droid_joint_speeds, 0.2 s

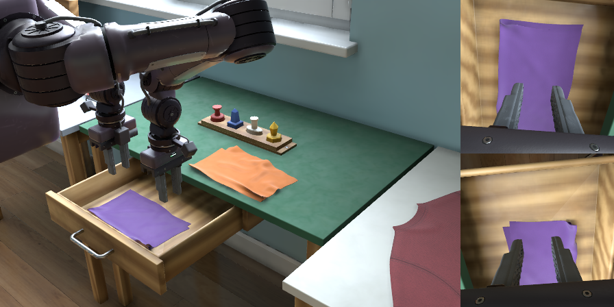R joints 95 30 -121 116 -62 -9 83, 361 -107 779, 0 0 -100, -100 0 0, 31. L joints 89 28 -114 113 -67 -11 84, 362 87 778, 0 0 -100, 100 0 0, 31. Torso joints 687. Base. Camera -292 -917 1430, 64 60 -47, 67 -74 -4

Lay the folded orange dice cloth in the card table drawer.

[0.28, 0.33, -0.03, -0.30, -0.04, 0.39, -0.59, 0.71, 0.12, -0.43, 0.22, -0.66, -0.15, 0.43, -0.15, 0.72, -0.013, 0.000, 0.000, 0.00]
